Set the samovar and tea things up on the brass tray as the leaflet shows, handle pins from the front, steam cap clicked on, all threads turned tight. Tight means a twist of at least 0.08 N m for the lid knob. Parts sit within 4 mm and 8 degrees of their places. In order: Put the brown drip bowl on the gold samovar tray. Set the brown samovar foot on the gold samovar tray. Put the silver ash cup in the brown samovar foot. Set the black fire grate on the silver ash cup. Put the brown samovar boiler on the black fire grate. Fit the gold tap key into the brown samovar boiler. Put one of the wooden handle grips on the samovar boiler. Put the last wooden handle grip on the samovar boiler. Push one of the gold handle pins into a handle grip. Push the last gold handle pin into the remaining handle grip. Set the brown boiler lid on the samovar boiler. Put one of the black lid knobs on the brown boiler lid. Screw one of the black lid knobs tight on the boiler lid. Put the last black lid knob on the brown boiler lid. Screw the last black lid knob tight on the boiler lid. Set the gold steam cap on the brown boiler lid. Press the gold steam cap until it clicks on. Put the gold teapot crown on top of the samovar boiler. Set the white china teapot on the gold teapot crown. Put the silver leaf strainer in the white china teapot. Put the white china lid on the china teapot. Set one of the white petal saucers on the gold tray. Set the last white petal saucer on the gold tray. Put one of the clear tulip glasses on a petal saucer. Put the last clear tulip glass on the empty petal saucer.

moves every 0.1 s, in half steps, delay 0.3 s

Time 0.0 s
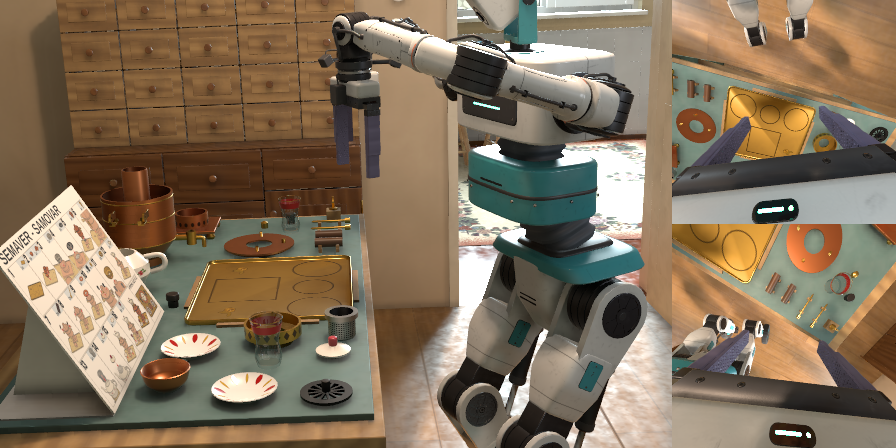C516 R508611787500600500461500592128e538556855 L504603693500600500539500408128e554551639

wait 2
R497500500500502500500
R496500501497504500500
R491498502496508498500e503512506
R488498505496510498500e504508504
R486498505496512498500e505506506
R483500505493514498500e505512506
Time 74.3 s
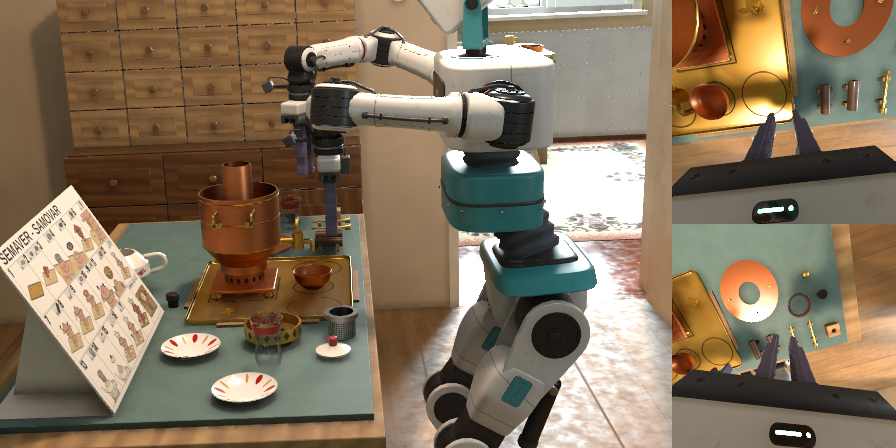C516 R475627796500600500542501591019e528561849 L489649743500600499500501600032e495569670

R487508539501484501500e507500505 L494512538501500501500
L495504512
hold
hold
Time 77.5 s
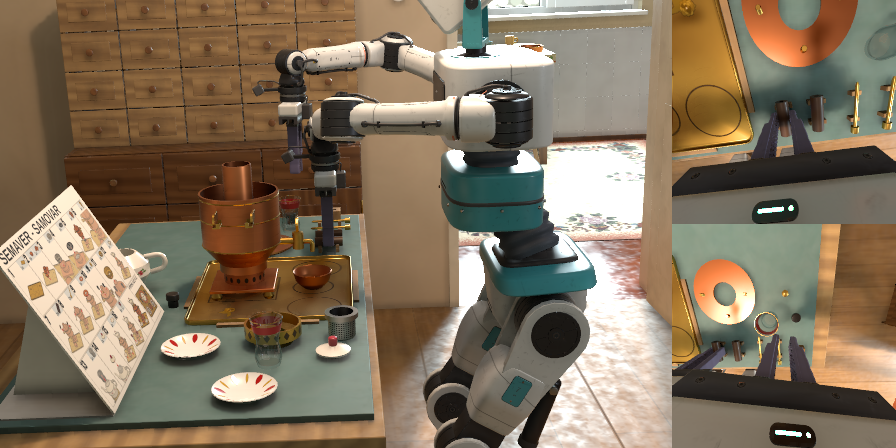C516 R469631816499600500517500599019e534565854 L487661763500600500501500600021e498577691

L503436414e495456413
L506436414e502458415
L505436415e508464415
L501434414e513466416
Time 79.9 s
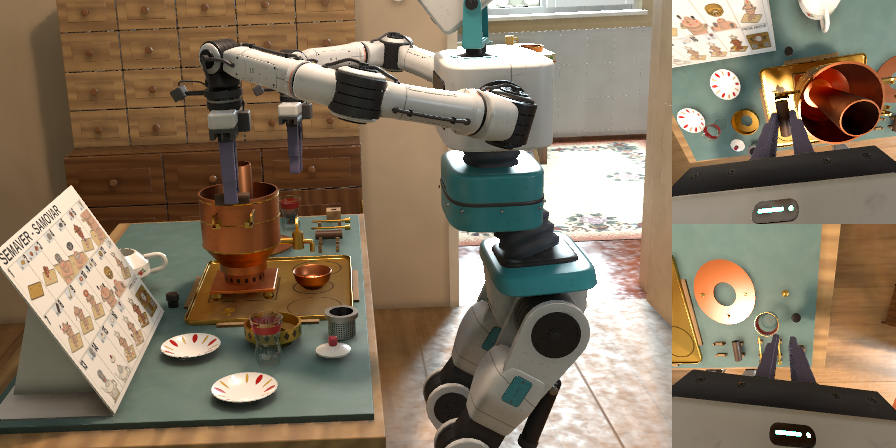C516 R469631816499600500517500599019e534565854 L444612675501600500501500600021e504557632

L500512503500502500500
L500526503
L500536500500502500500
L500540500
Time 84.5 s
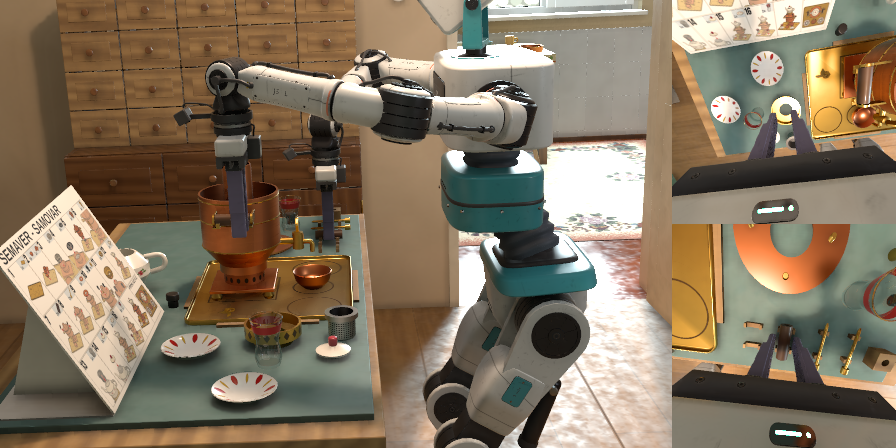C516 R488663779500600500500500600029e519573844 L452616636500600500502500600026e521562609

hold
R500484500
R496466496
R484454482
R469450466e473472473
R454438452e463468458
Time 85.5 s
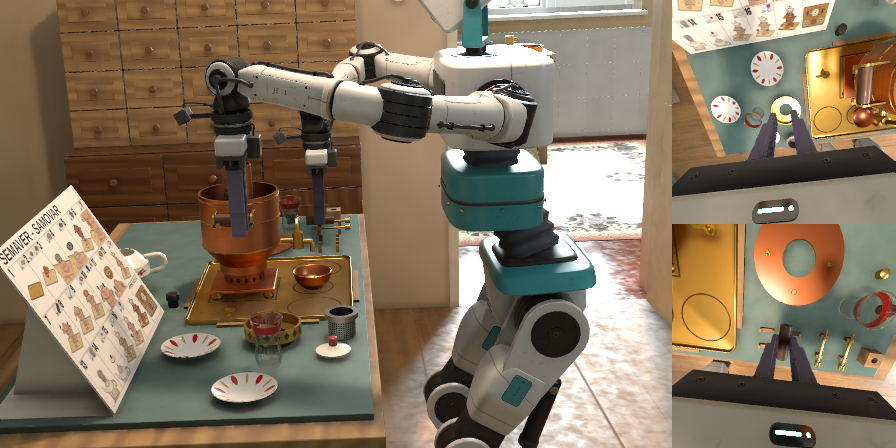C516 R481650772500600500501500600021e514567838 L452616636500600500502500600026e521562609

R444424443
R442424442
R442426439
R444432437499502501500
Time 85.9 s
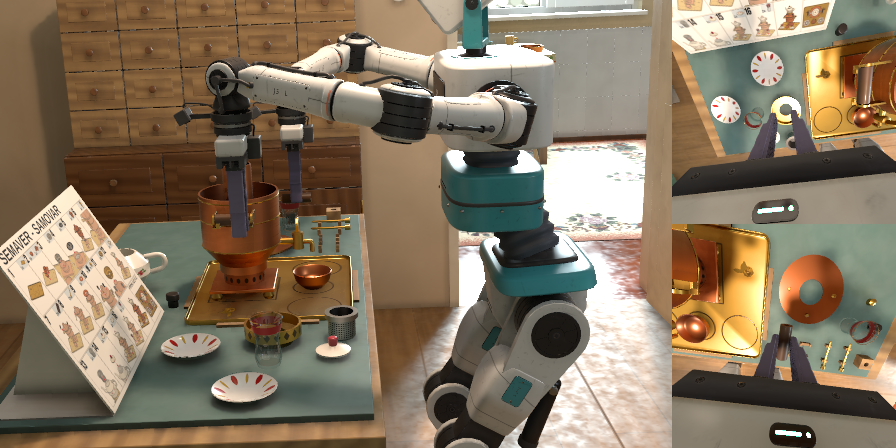C516 R469633760500600500501500600021e506560825 L452616636500600500502500600026e521562609

R445442436
R450460435
R455478435
R462496440500502503500
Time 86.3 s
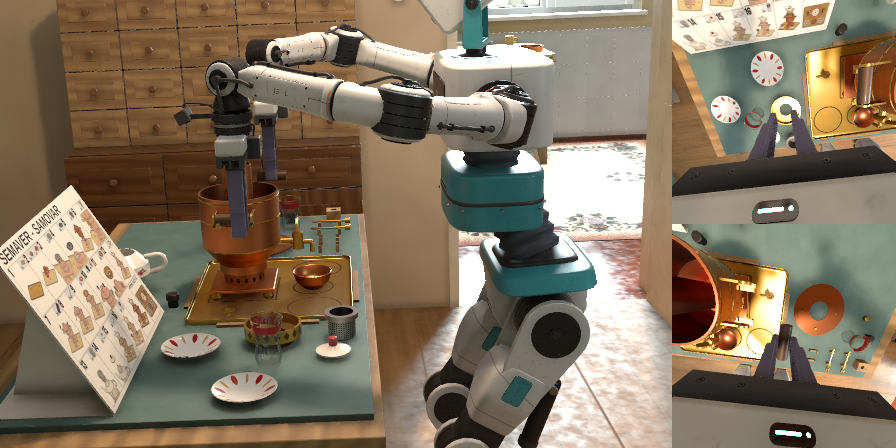C516 R457617747501600500501500600021e500554808 L452616636500600500502500600026e521562609

R470506449
R482506471
hold
hold
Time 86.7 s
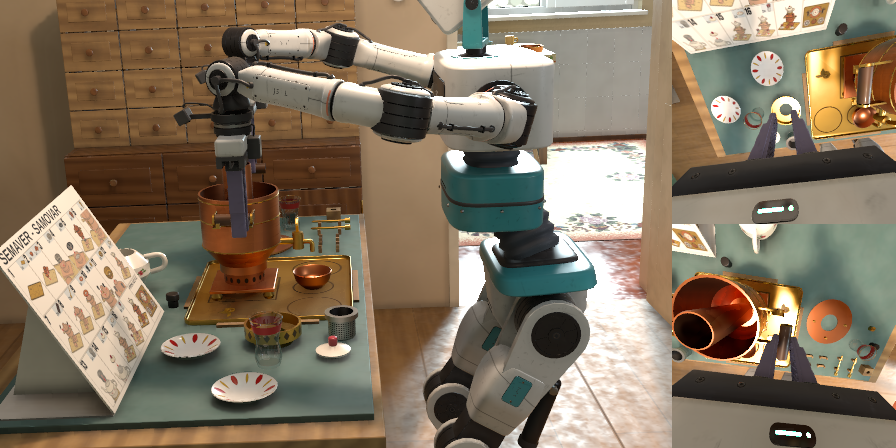C516 R448611733501600500502500600021e497553788 L452616636500600500502500600026e521562609

hold
hold
hold
R500516500501500499500
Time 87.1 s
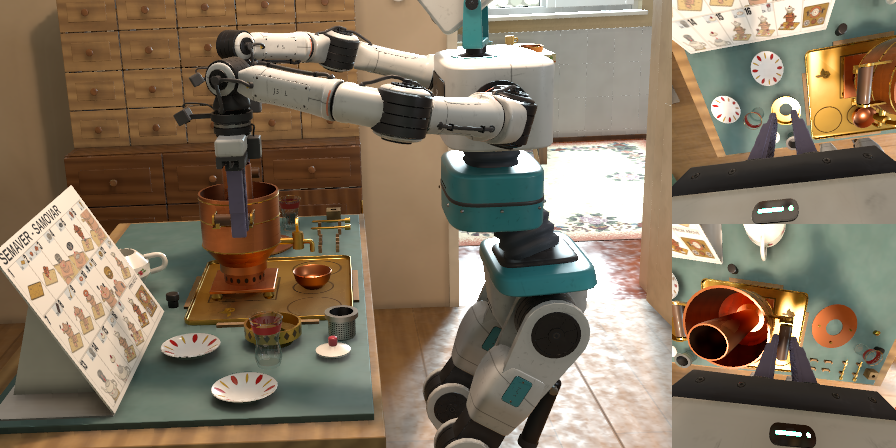C516 R445612729500600500502500600021e497554783 L452616636500600500502500600026e521562609

R500534500
R499542501
R499536501
R500526500
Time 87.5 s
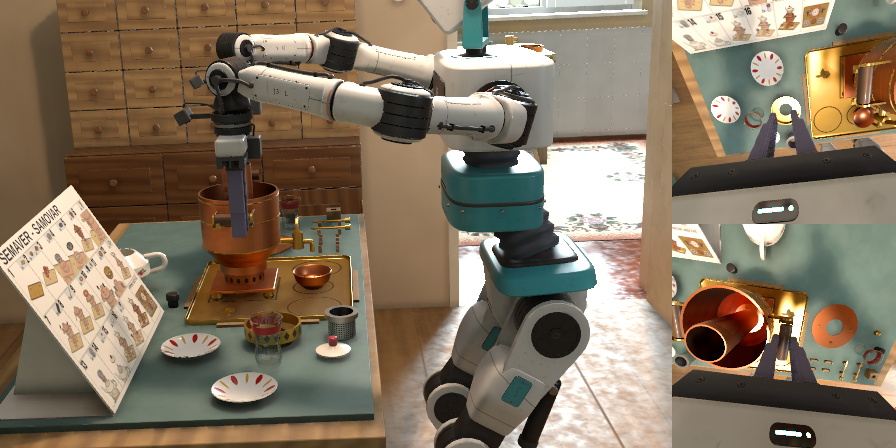C516 R445614729500600500502500600021e497555783 L452616636500600500502500600026e521562609

R500518500
R500508500
hold
hold
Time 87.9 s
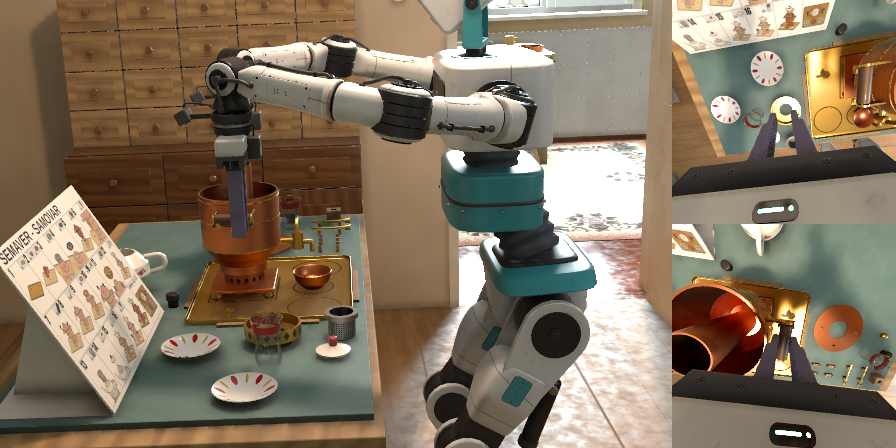C516 R445621729500600500502500600021e496559784 L452616636500600500502500600026e521562609

hold
R500502500500500500510
R500502500500500500505
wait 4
R500496500
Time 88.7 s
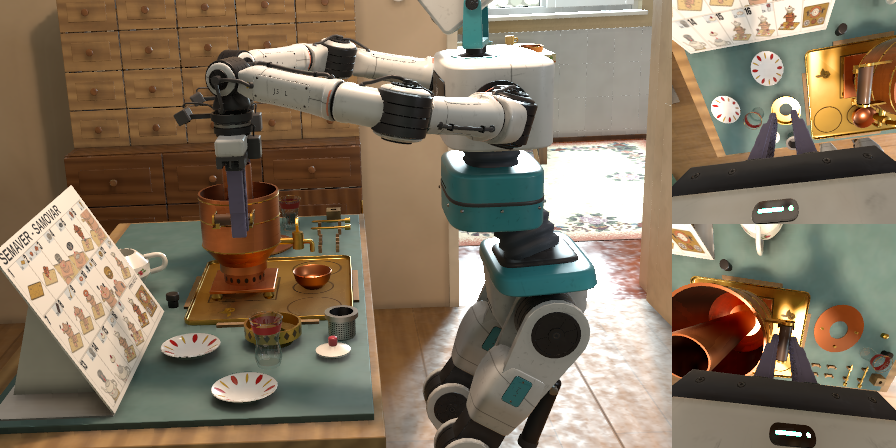C516 R445622729500600500502500600022e496559784 L452616636500600500502500600026e521562609

R500478500
R500458500e506474492
R500446500
R505448506
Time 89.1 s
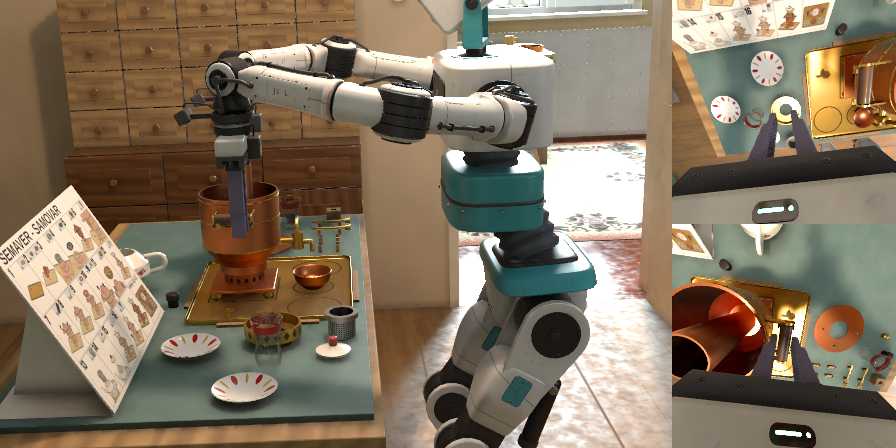C516 R445622729500600500502500600026e496559784 L452616636500600500502500600026e521562609

R528468534
R552492561
R567516575
R571534573500500500500
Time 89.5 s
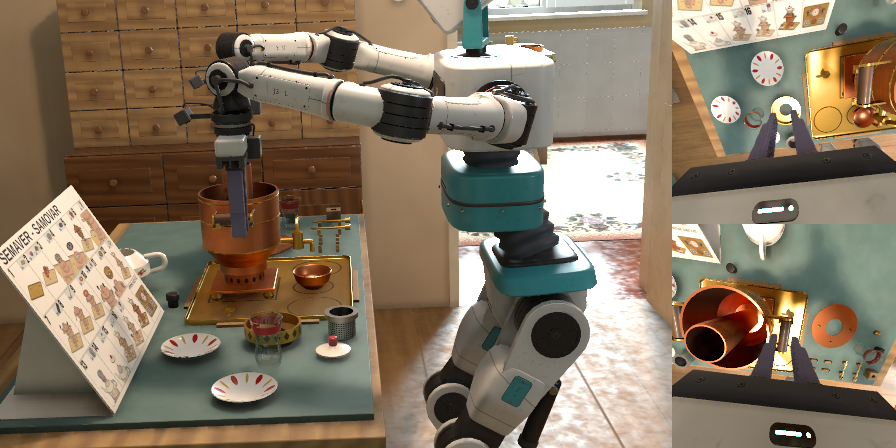C516 R446612729500600500502500600026e497553783 L452616636500600500502500600026e521562609

R568546570
R566552570500500500500
R566556570500500503500e536516591
R563558570500498503500e541516584
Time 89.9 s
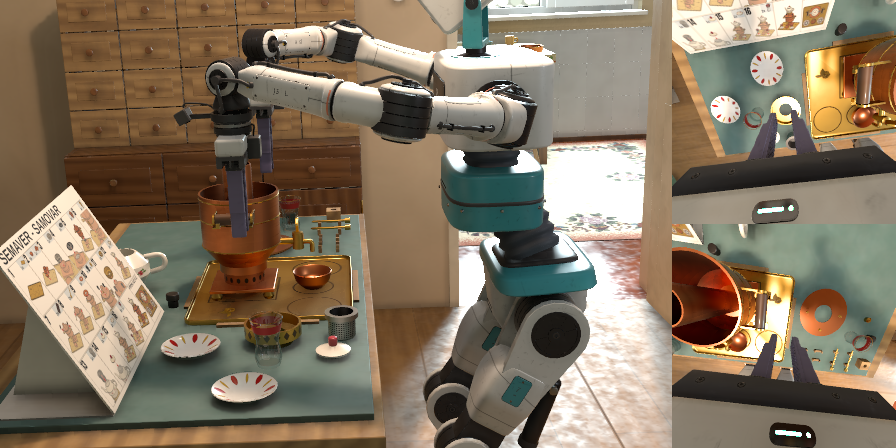C516 R458614744499600500502500600026e501552806 L452616636500600500502500600026e521562609

R559560568501498504500
R557562567501500504500
R556560568500500506500
R554560570500500506500
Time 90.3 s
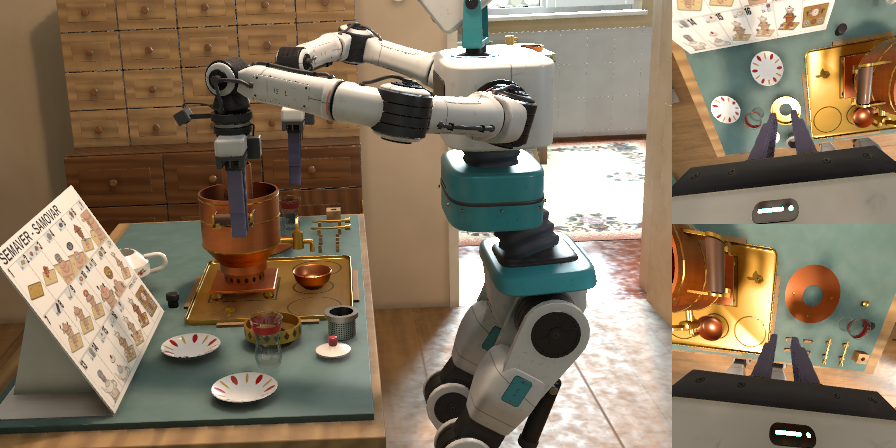C516 R472625759496600500501500600026e508556826 L452616636500600500502500600026e521562609

R554560570501500504500
R553558571501500504500
R554558572501500504500
R554556572501498504500
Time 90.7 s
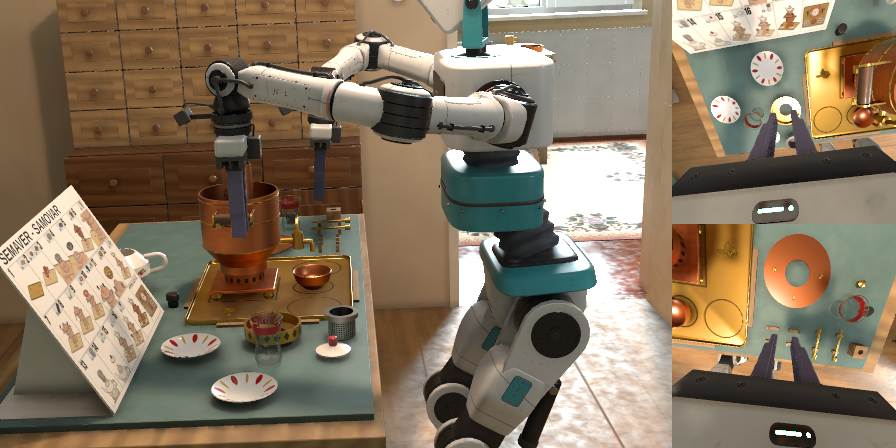C516 R484639774491600500501500600026e520563843 L452616636500600500502500600026e521562609

R546548563500498503500
R537538550500500503500
R520522528
R507508510
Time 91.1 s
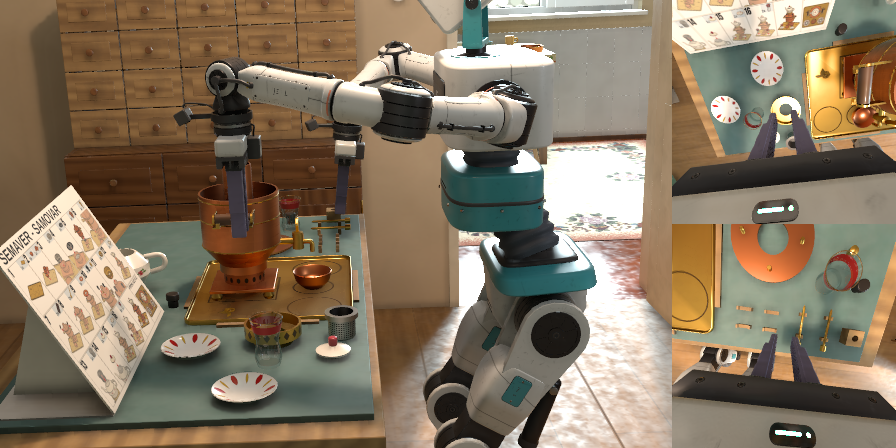C516 R496651789487599500501500600026e537571856 L452616636500600500502500600026e521562609

hold
hold
R500514500
R497530500
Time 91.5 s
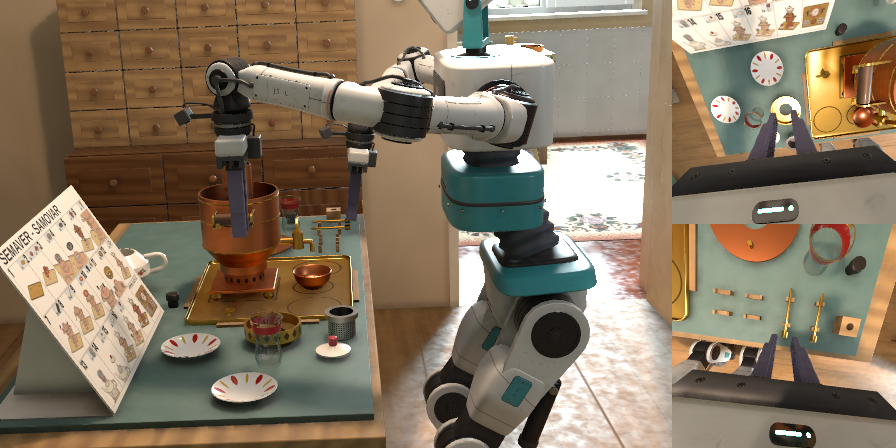C516 R501657796486599499500501600026e548574860 L452616636500600500502500600026e521562609

R497536500
R499530501
R500516500
R500504500
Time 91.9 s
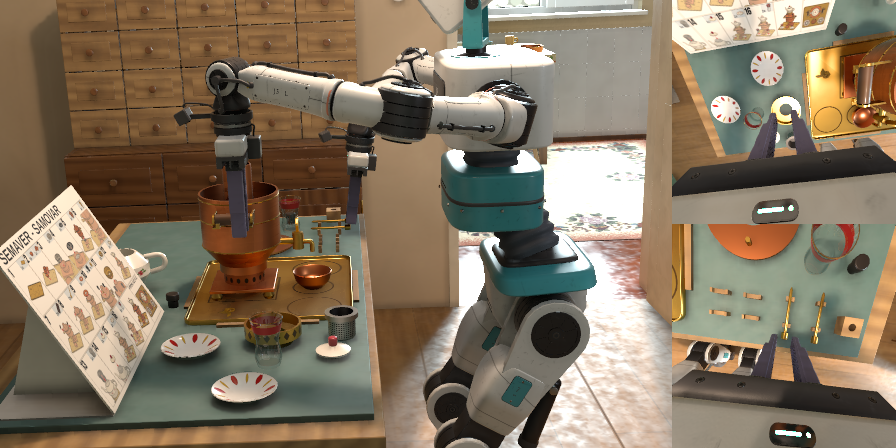C516 R501660796486599500501500600026e547575860 L452616636500600500502500600026e521562609

hold
R500500500500500500481
hold
hold
hold
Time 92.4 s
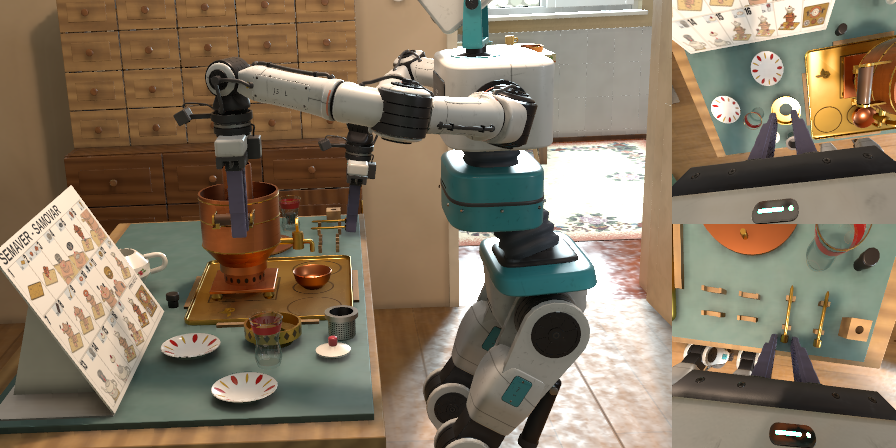C516 R501664796486599500501500600026e546576860 L452616636500600500502500600026e521562609

hold
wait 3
R495472494500502500500e493484498 Le500502500
R487444488500504500500
R480426472501510499500
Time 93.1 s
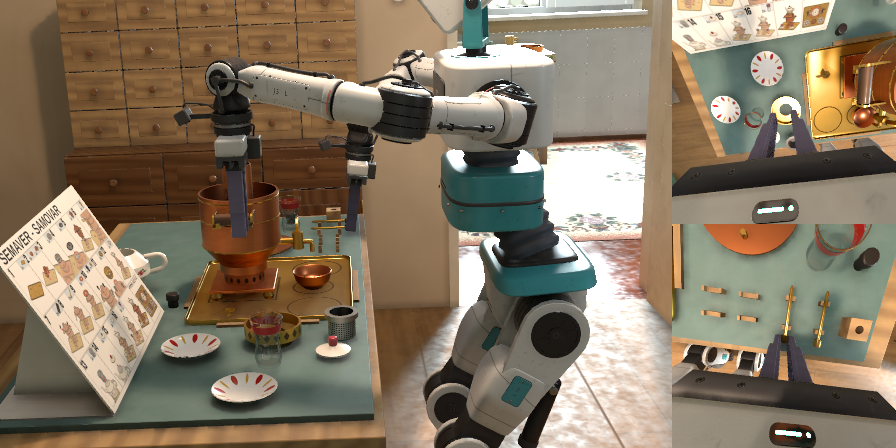C516 R501664796486599500501500600013e546576860 L452616636500600500502500600026e521562609

R476418455501516499500
R478418439500518500500
R487422428500518500500
R494428422500516500500e429448448
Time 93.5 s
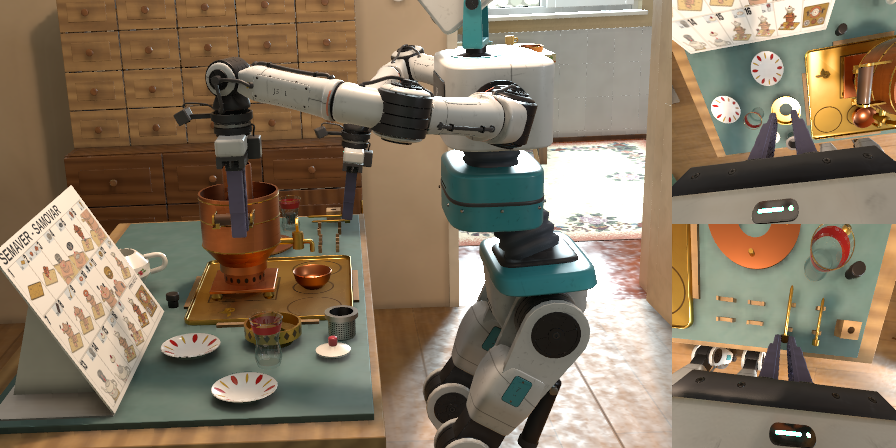C516 R498654793486599501505500600013e542572858 L452616636500600500502500600026e520562609

R495434419499512501500e434446438
R488448427499514501500
R486464443499514499500
R489482467499508499500
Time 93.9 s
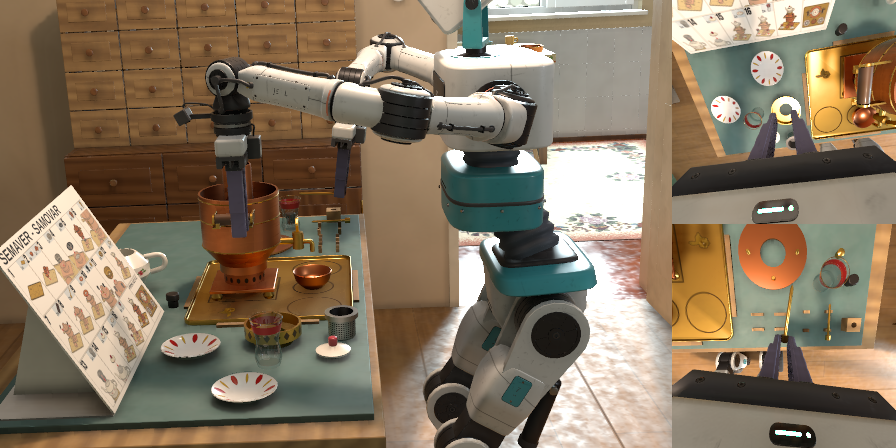C516 R495637779486599503518499598013e526562848 L452616636500600500502500600026e520562609

hold
R500500500
hold
hold
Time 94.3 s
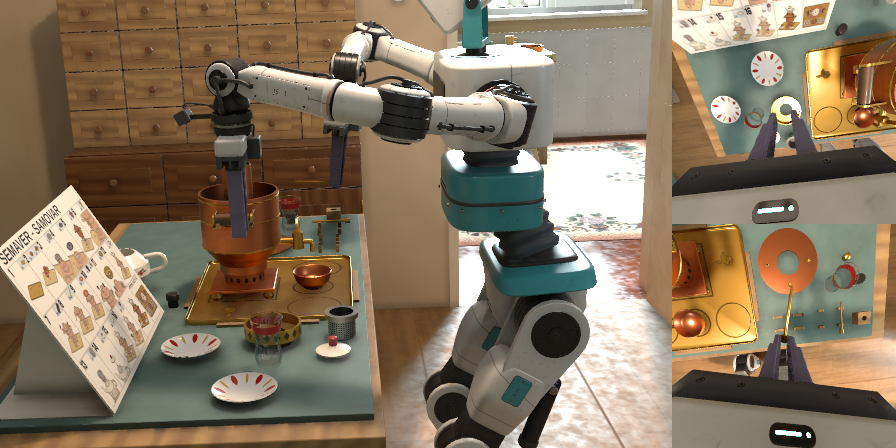C516 R493628766487599504526499596013e516555837 L452616636500600500502500600026e520562609

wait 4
B500500505
B500500518
L501500499 B500500536
R500500497 L502502496 B500500552
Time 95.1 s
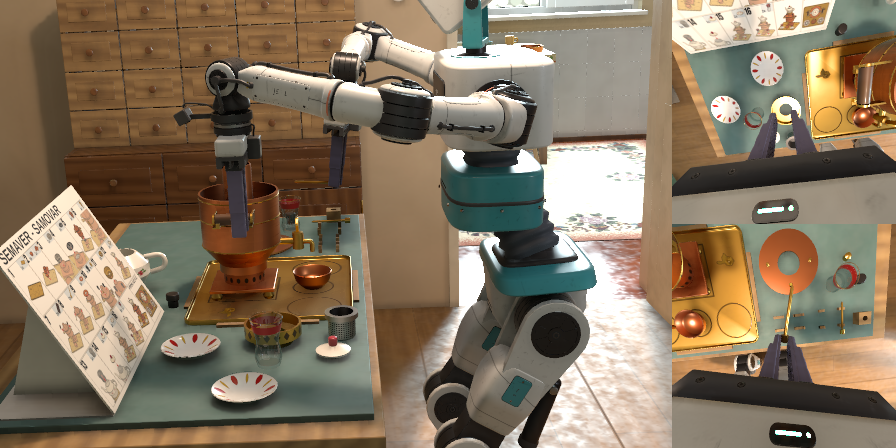C516 R493628766487599504526500597013e517556837 L452616636500600500502500600026e520562609

B500500559
R499500499 L501500499 B500500558
B500500549
B500500535
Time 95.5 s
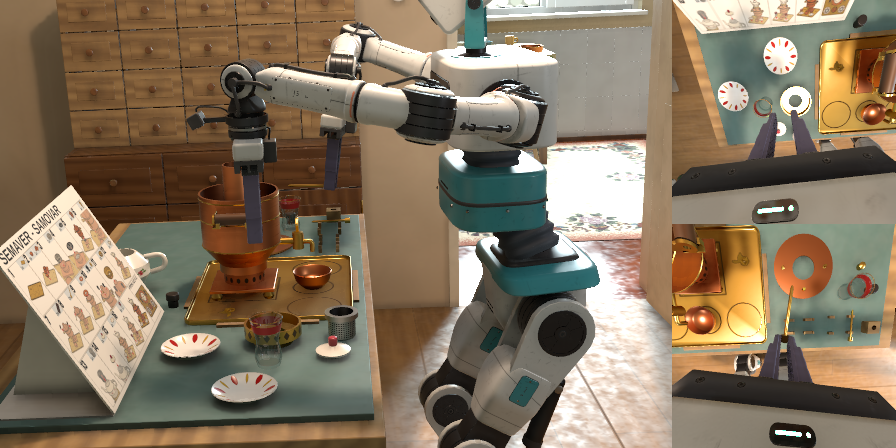C516 R489628757487599502517500599013e506556830 L461616624500600500492500600026e532562603

R501500501 B500500516
R501500504 L497500503
hold
hold
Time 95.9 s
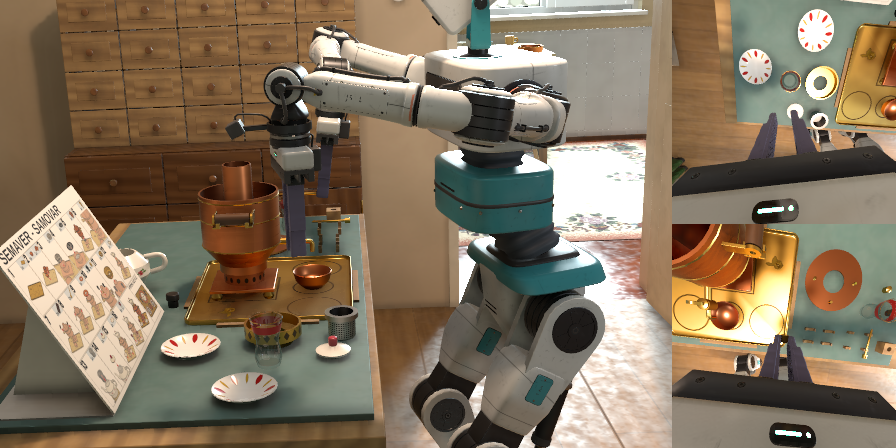C516 R485628742486599501502500600013e491556817 L478616606500600500477500597026e551562597

hold
R510494467
R521486433
R528482411
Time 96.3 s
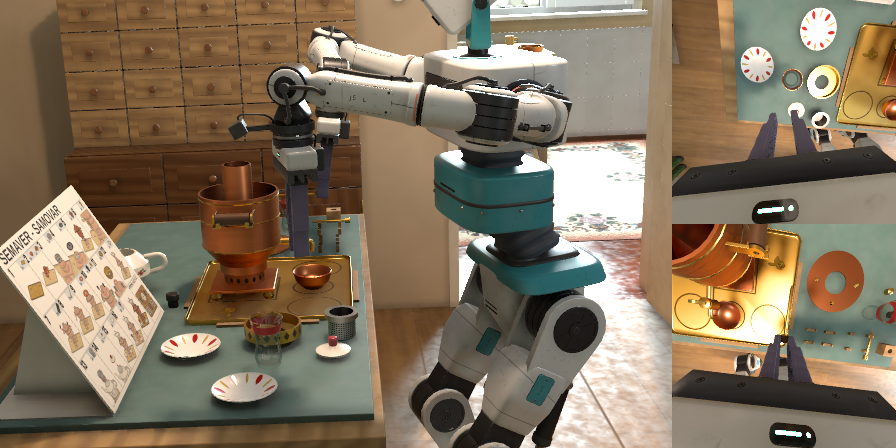C516 R486629743486599500501500600013e491556817 L478616606500600500477500597026e552562597

R528482402
R528484400e485474393
R526484397
R521486395
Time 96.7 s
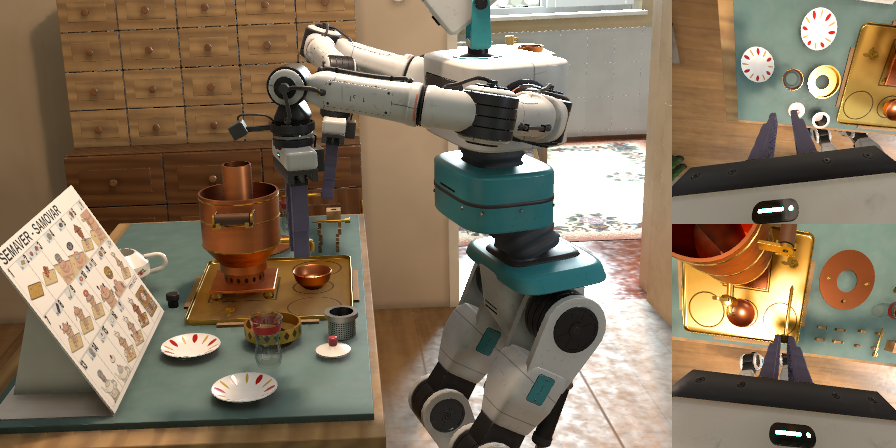C516 R489626730486599501501499600013e486553804 L478616606500600500477500597026e552562597

R513490394
R496494396
R479496398
R457500404
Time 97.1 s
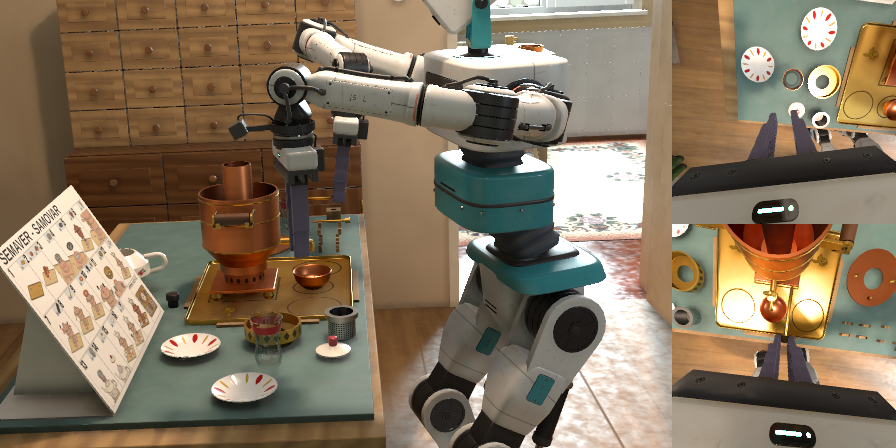C516 R495623708486599501502499600013e484548779 L478616606500600500477500597026e552562597

R441504413
R437504430497502503500
R443500449
R463500474
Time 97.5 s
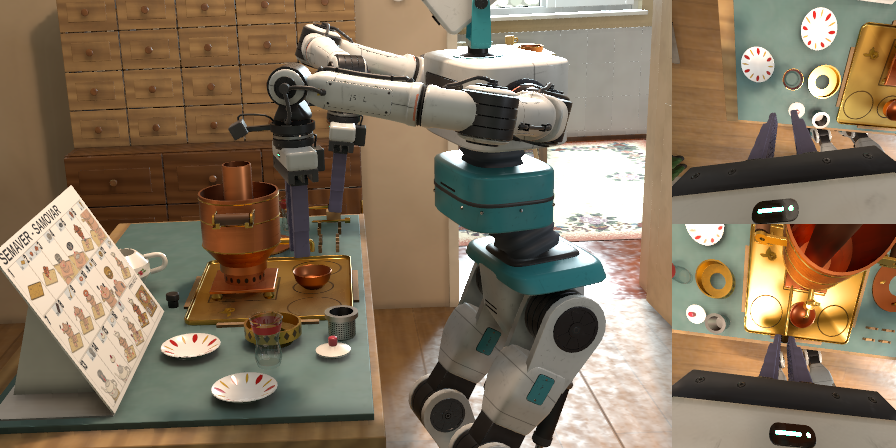C516 R491622686487599501502499600013e487550759 L478616606500600500477500597026e552562597

hold
hold
R497498503
hold
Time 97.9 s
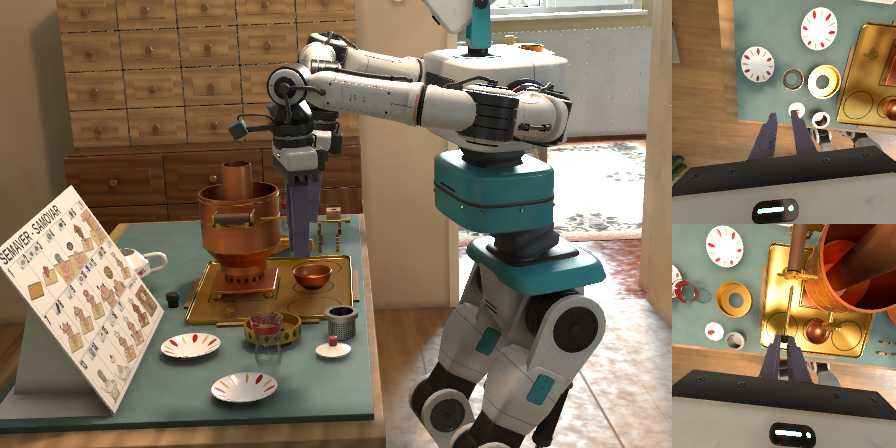C516 R481622674486599501503500600013e490554749 L478616606500600500477500597026e552562597

R491498502500498500500
R487498504
R483498502501498501500
R483498502
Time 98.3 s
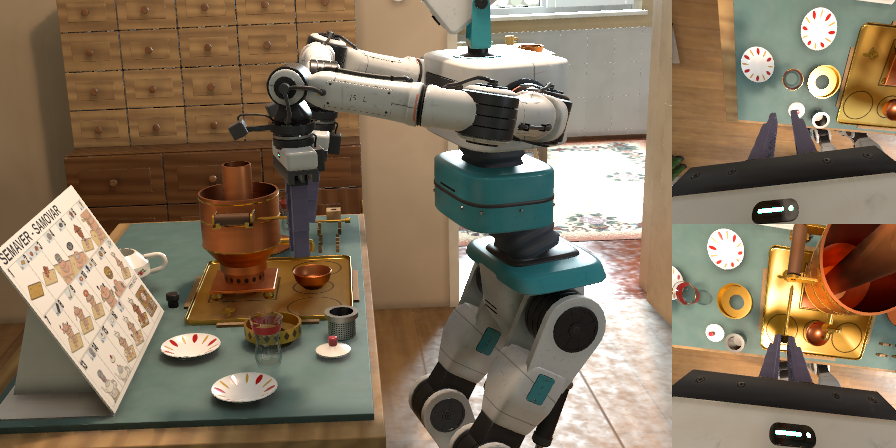C516 R480622674486599500502500600013e490554750 L478616606500600500477500597026e552562597

R484500501
R484500501
hold
hold
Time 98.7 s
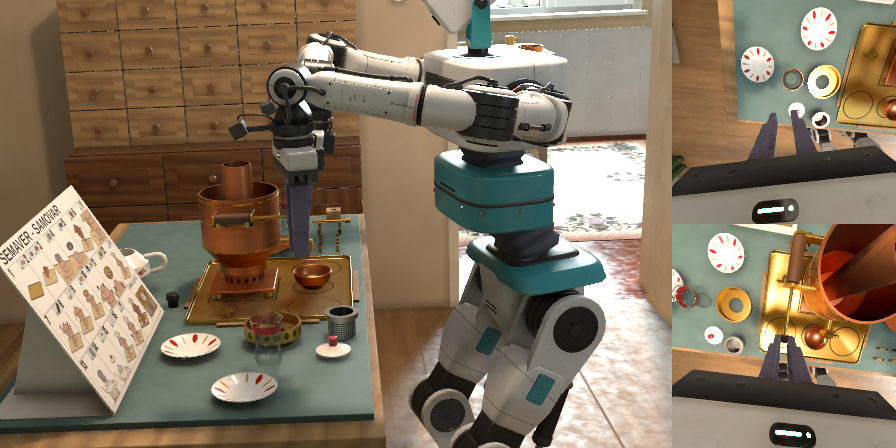C516 R477622675485599501501500600013e490554750 L478616606500600500477500597026e552562597

hold
hold
hold
R500498500
